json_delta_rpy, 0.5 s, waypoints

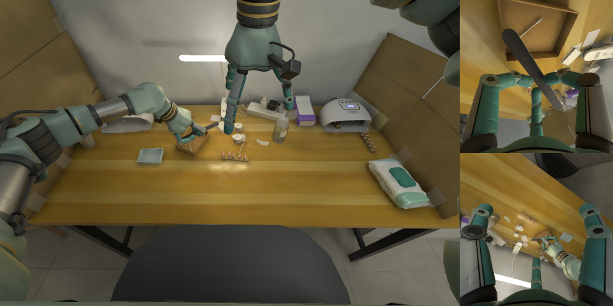R 439 -36 376, 0 0 -100, 0 100 0, 142, tips 0 -82 147, 71 41 147, -71 41 147. L 624 131 90, 24 -41 -88, 96 23 15, 18, tips 0 21 133, 12 -7 132, -13 -8 132. Camera 103 1 632, 63 1 -78, 1 -100 0

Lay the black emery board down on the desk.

{"right": {"position": {"x": -0.1, "y": 0.9, "z": 0.0}, "rotation": {"roll": -0.1, "pitch": 0.0, "yaw": 0.0}}, "left": {"position": {"x": -79.7, "y": 91.9, "z": -11.7}, "rotation": {"roll": 3.9, "pitch": 4.2, "yaw": -7.1}, "grip": 0.10, "thumb": {"thumb_x": 0.0, "thumb_y": -5.1, "thumb_z": -2.8}, "index": {"index_x": 0.1, "index_y": 3.2, "index_z": -1.1}, "middle": {"middle_x": 0.0, "middle_y": 3.2, "middle_z": -0.9}}}
